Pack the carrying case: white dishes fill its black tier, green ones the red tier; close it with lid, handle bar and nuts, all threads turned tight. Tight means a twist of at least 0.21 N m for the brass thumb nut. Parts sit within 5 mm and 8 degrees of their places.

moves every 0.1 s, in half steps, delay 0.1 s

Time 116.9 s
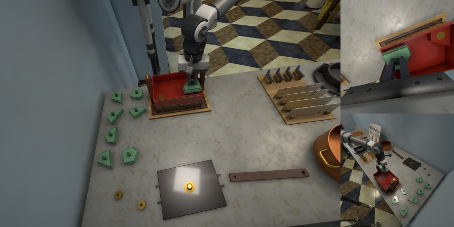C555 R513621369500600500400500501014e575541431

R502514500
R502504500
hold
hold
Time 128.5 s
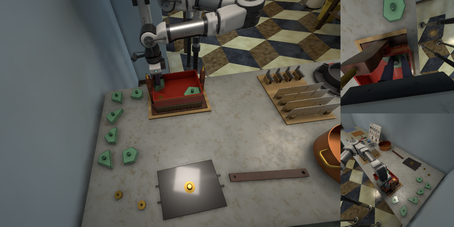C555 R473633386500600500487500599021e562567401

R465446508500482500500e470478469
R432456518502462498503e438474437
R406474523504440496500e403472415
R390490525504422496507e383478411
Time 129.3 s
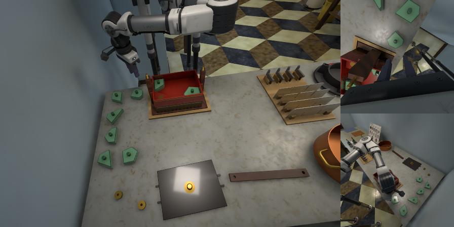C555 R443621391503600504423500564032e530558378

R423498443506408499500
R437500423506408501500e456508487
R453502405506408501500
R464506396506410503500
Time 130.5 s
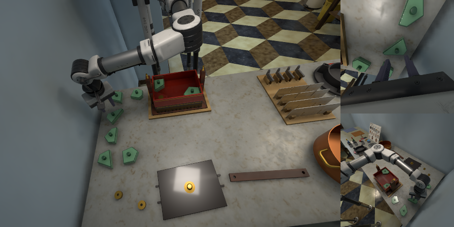C555 R416637354491599511424500435039e507566371

hold
hold
hold
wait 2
R502522500
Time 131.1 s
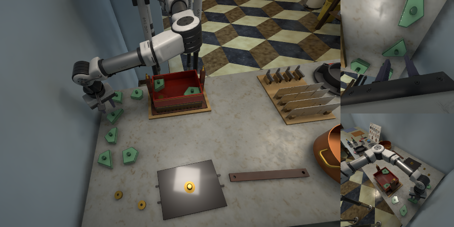C555 R415638353491599510424500435039e507566371

R502542498
R502546498
R500538498
R500528500
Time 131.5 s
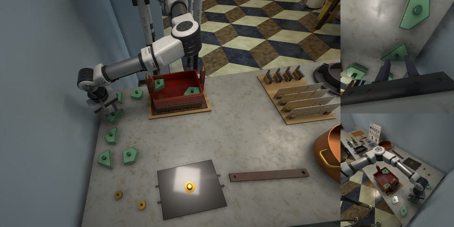C555 R416645353491599511424500435039e507570371

R500518502
R500510500
hold
R500500500
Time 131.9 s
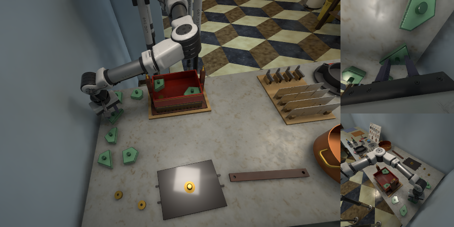C555 R416649353491599511424500435039e506572371

R500498500500500500461
hold
R500500500
hold
hold
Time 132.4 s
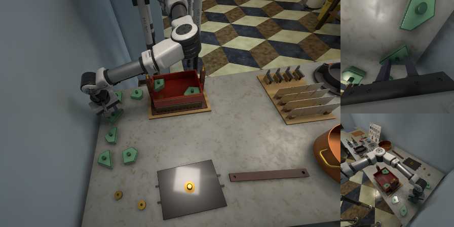C555 R416649353491599511424500435029e506572371

hold
hold
hold
R500474500
R502444500
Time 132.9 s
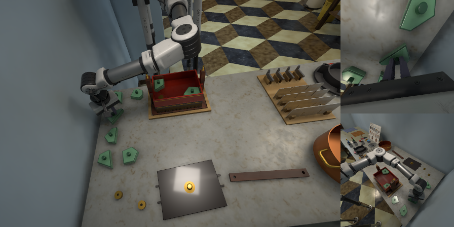C555 R416649353491599511424500435014e506572371

R506414499500498500500e514464502
R516398496500494500500
R537392490500490500500
R559398485502486500500
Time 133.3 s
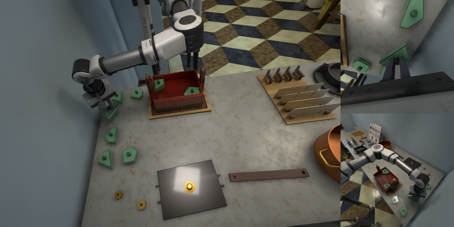C555 R417633353491599510425500434014e509565371

R586424478502484500500
R608454473500482500500
R620478474500480500500
R624492477502478500500
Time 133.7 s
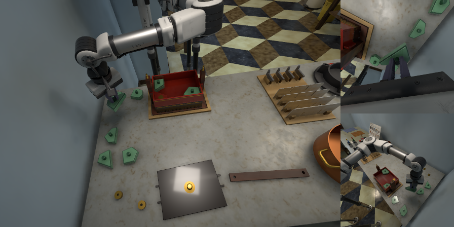C555 R434616348489599509433499425014e525555376

R626500489502478500500
R625502501500478498500e598504561
R625500516500478498500
R620500530500478500500
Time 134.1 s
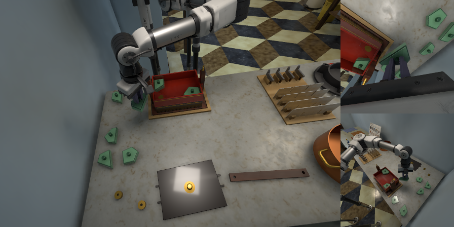C555 R461615346488599507446500416014e546555388

R616500547500478500500
R610500562502480500500
R601500575502482498500
R592500584502484498500
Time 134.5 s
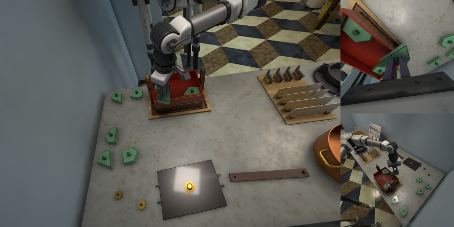C555 R486615355486599505461499408014e566554407

R585502589502486500500
R577504590502488500500e551508623
R563504577502492500500
R552506562
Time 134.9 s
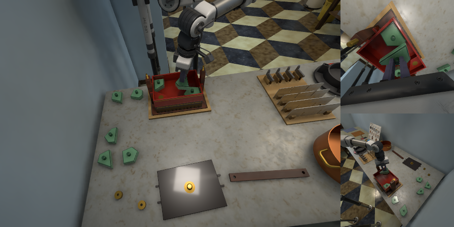C555 R505616374486599504471500404014e579554433

R540512546
R528516533
R516510518
hold
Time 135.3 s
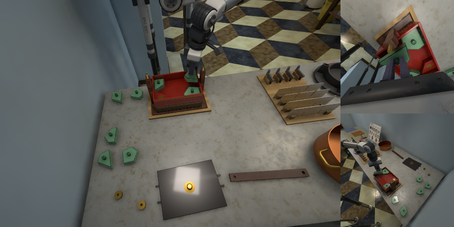C555 R513618384486599504472500404014e582556449

R500500500
hold
hold
hold
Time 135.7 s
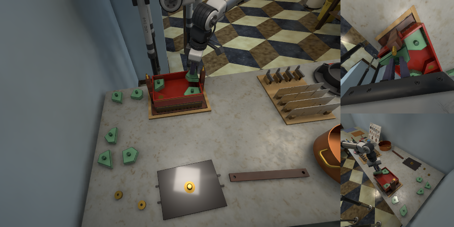C555 R514618385486599504472500404014e582556450

hold
R500506500
R498514500
R498524500
R500530502
R502534502
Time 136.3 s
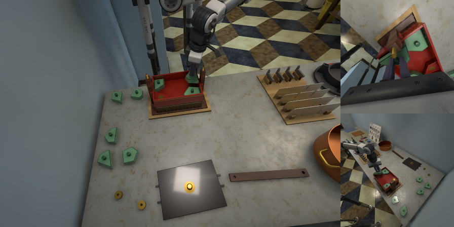C555 R514621385486599504472501404014e583557449

R502534502
R502532502
R500528502
R500522500
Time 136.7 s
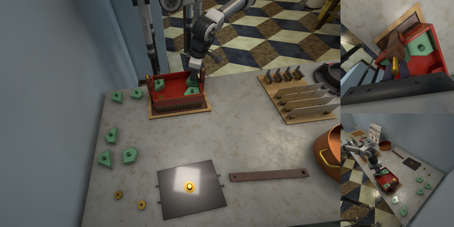C555 R514629386486599505472501404014e583560449

R500516500
R500508500
hold
hold
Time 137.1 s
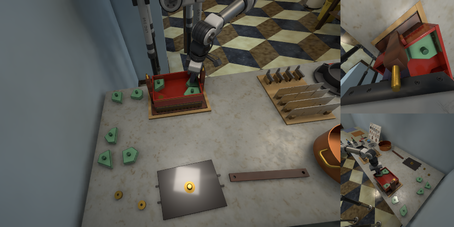C555 R514632386486599504472500404014e583562449

R500504500500498500510
R500504500500498500507
hold
hold
hold
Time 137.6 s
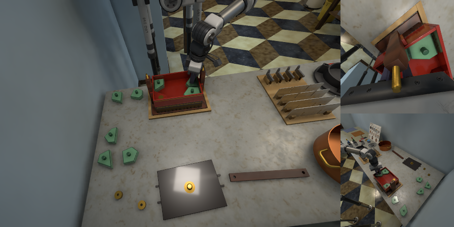C555 R514632386486599504473500404024e583562449

R500500500
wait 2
R500474500
R494446501e500482504
R470430505500504500500e496474486
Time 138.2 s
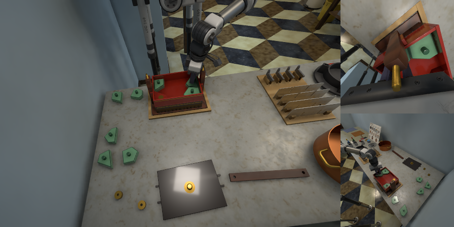C555 R514630386486599504473500404021e583561449

R439432511500508500500e489464459
R407452517500512500500e481466428
R384476522500516500505e472476399
R374494521500520500500
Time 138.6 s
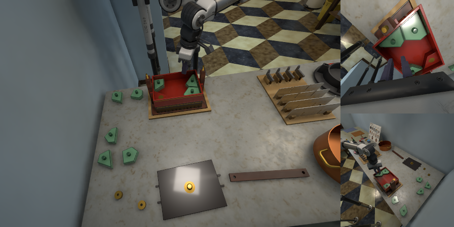C555 R503617388487599504468500405021e581554441

R371500517500520500509
R370500511500522502500
R372500507500524502504e409494364
R371500501500524502500e394498369
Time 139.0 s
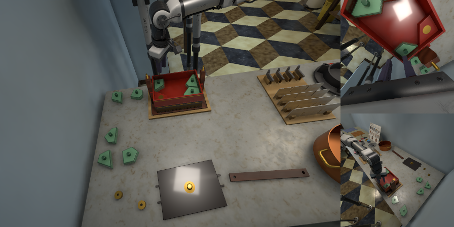C555 R475616391488599506454500411030e569550413

R371500497500524502504e384496383
R372500491500524502500e375498398
R371500485500524500500e371502410
R373502479500522500500e370510425
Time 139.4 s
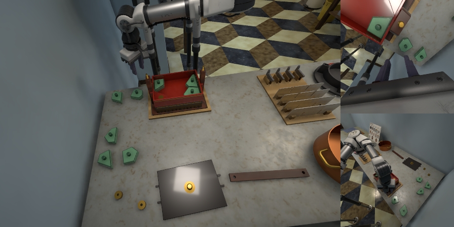C555 R448616391489599509439500421038e544549388

R376512474500520502500e374512442
R390536475498516502500e390524457
R409560478498512502500
R440572485500508502500
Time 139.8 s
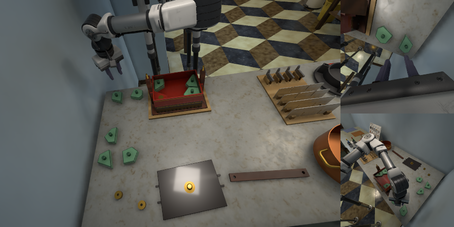C555 R422619386491599510428501431038e517552374

R469574490
R489564493498502500500
R496548496
R500528498
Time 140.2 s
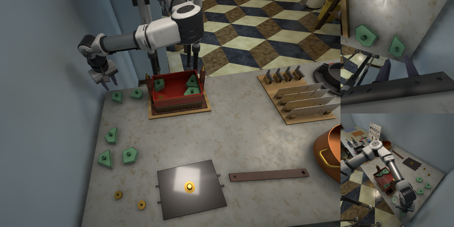C555 R413634384491599511425501434038e507560371

hold
hold
hold
hold
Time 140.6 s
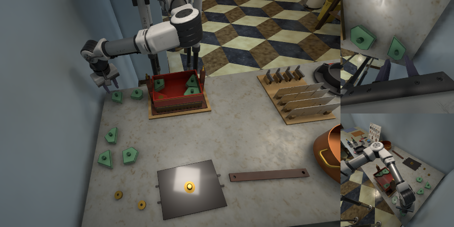C555 R413638384491599510425500434038e507561371

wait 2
R500522500
R500542500500500502500
R500546500
R502536500
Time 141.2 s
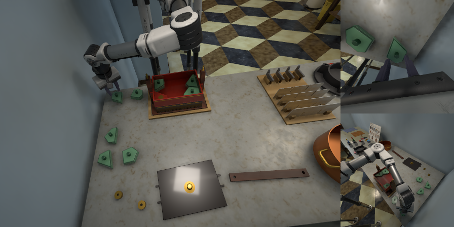C555 R413643384491599510425500434038e507564371

R500526500
R500520500
hold
hold
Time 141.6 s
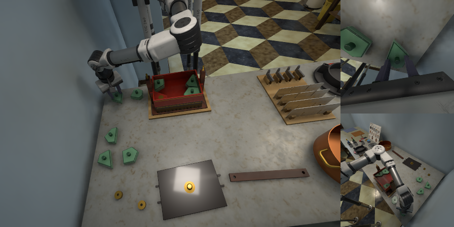C555 R414648384490599510425500434038e506567371

R500500500
R500500500500500500462
hold
hold
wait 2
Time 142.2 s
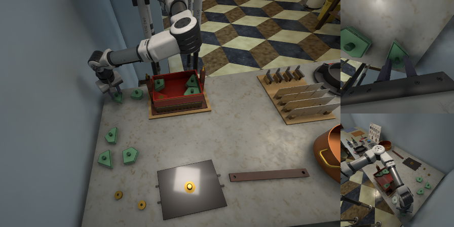C555 R414649384490599510425500434026e506567370

hold
hold
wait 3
R500476500
R500446500
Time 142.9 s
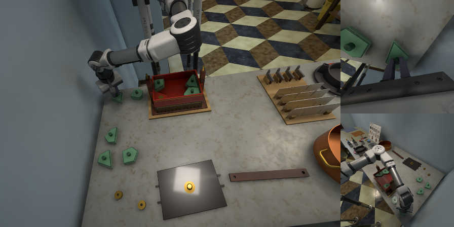C555 R414649384490599510425500434014e506567370

R500416500500506500500
R502398502500516500500
R502384502500530498500e505452505
R502378502500542498500
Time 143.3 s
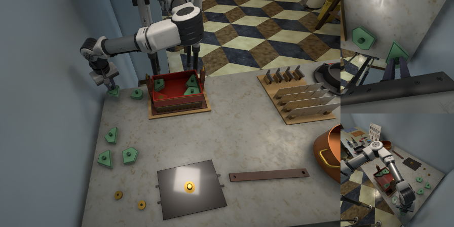C555 R414633384491599511422499438014e508559371

R506376501500552500500
R512376503500560500500
R527380503500566498500
R543390507500570498500
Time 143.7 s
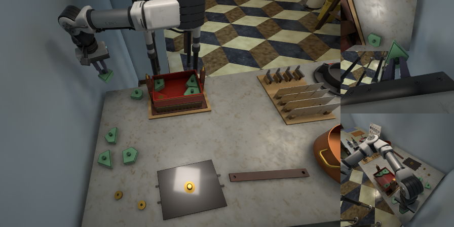C555 R415606384495599513405499470014e508549373

R576420511500572500500e548492513
R604452514500574500500e575506517
R622480508500576498500e594498529
R627496501500578498500e604484544
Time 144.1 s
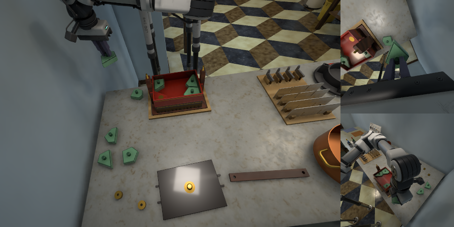C555 R430588387502599513402499522014e518545376

R628502493502576498500e609480558
R629504485500574498500e604488564
R628502475500572498500e601488573
R623506467500568498500e596484581
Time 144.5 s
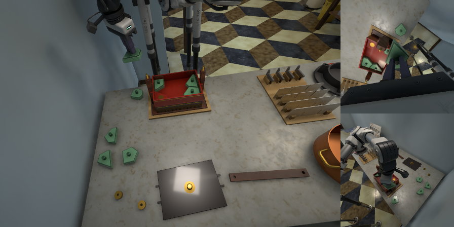C555 R457588385509599510429499571014e540542387

R612526463500562498500e583502575
R594552463500556498500e568516563
R561580469500548498500e545520539
R530598478500538500500e521534512
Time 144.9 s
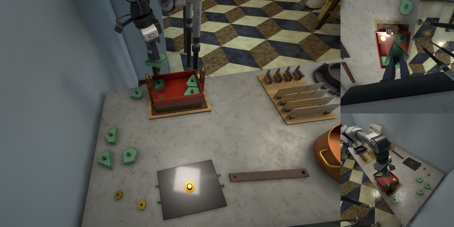C555 R480593378513599505468500595014e558543403

R507594489500522500500e509542493
R495580495e500538486
R492560497498502500500e496528486
R492544499
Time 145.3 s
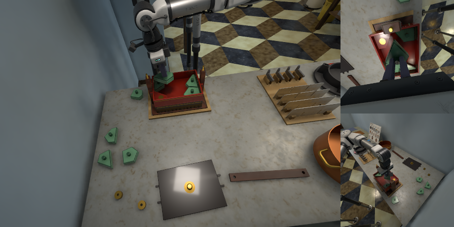C555 R484612375514599503486499599014e561550403

R494524501
R498510500
hold
hold
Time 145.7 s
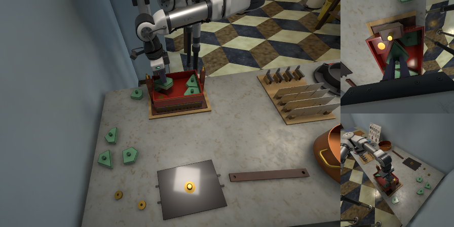C555 R483619375514599502486500599014e560553401

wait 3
R500504498
R500512498
R500522498
R500528498500498500500
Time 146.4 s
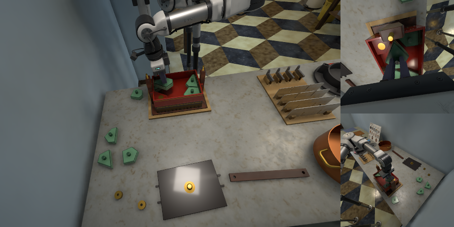C555 R483620375514599502486500599014e560553401

R498532500
R498536500
R498534500
R498528500
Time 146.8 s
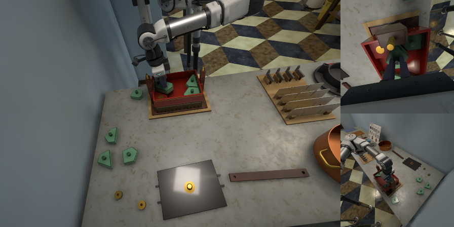C555 R482627375514599502485500599014e560557400

R500522500
R500516500
hold
R500502500
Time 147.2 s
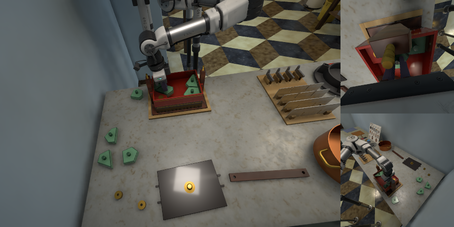C555 R482632375514599502485500599014e560559399

hold
hold
R500502500500500500510
R500502500500500500507
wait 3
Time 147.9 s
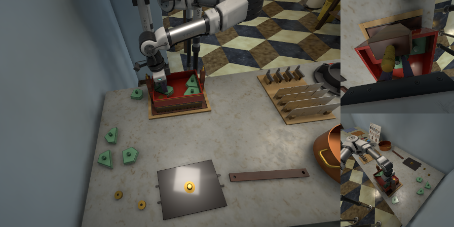C555 R482632375514599502486500599024e559559399

hold
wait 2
R500476500
R498450496
R488432483500500502500
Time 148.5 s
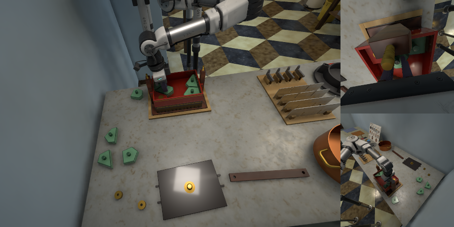C555 R482630375514599502485500599021e560558399

R473430463501502506500
R450448437499502510500
R434474415497502512506
R423492406498502516500e441526444
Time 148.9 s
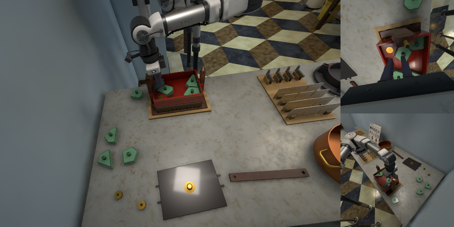C555 R477617367510600502486500599021e556553396

R417498407498502518511
R411500414496502521500
R406500418496502521506
R402500423497502523500
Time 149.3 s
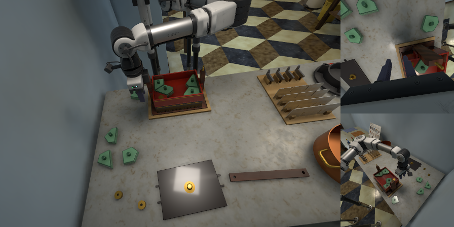C555 R459616348497600501488499599032e543558385

R397502428497502523500
R394510436496502521500
R395520446496502519500
R411544458496502515500
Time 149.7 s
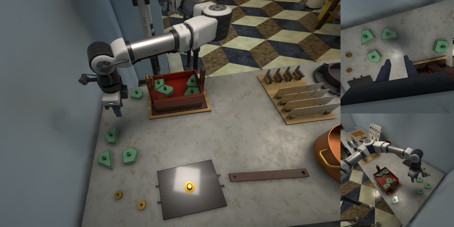C555 R438616332482598500489499599036e527564376

R428566470497502512500
R452574482
R471568489498500504500
R483558496
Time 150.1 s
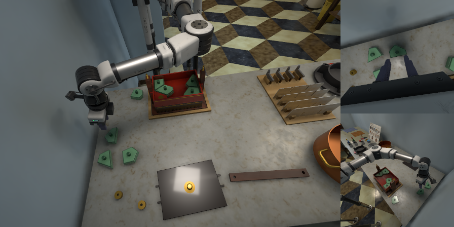C555 R422628326474597499491499600036e515572372

R490544499
R494526499
hold
hold
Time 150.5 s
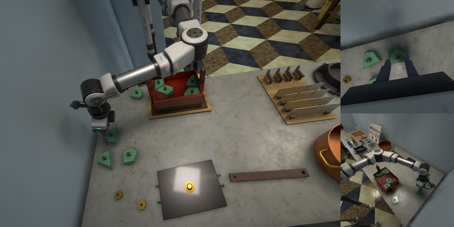C555 R419637325473596498491499600036e513577372

hold
hold
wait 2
R498522502
R498542502
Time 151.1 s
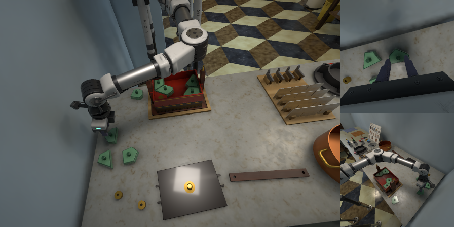C555 R419638325473596498491500600036e513577372

R498548500
R498538500498500500500
R498528500
R500520500
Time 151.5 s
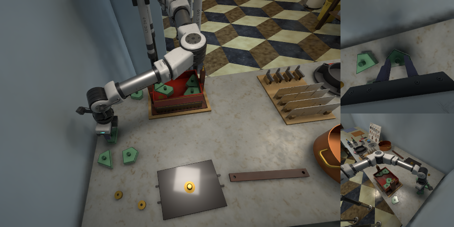C555 R419646325473596498491500600036e512581372

hold
hold
R500500500500500500464
R500500500
hold
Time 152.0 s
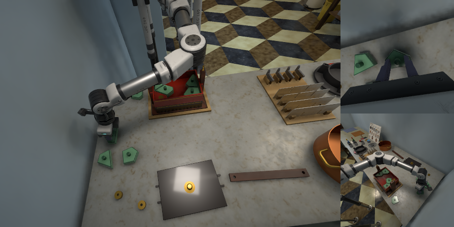C555 R419649325473596497491500600036e512582373

hold
hold
hold
hold
